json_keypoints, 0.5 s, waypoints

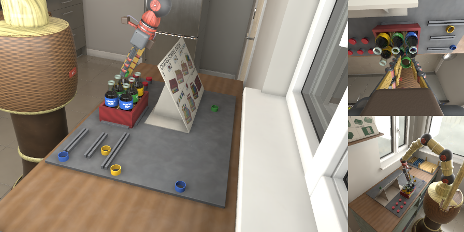R 469 -92 233, -42 4 -91, -9 -100 0, 30. Base. Camera 747 -1034 649, -7 84 -53, 99 14 9
{"arm": {"points": [518.7, -96.8, 341.5, 471.0, -67.5, 232.5, 466.3, -117.0, 232.5]}, "base": [0.0, 0.0, 0.000]}

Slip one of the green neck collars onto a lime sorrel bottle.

{"arm": {"points": [503.5, -59.9, 323.4, 449.1, -31.2, 217.8, 444.6, -76.7, 217.7]}}
